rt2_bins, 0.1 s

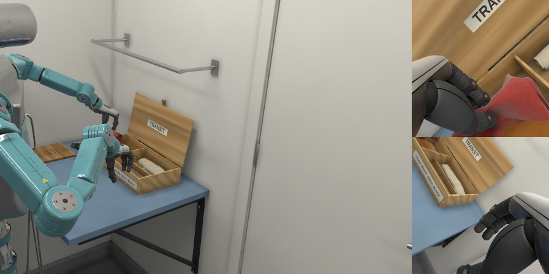R 403 -86 1037, 12 13 -98, 66 73 18, 52, tips 15 13 124, 21 80 125, 4 80 125. L 463 541 943, 6 2 -100, -94 -34 -6, 3, tips 15 -33 125, 23 -51 126, 5 -52 126. Base. Camera 191 -1362 1675, 34 87 -36, 94 -33 9

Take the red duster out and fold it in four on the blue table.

0 128 128 128 128 128 128 117 128 128 128 128 128 128 128 128 128 125 124 128 128 128 128 255 128 128 128 128 128 128 128 128 128 128 128 128
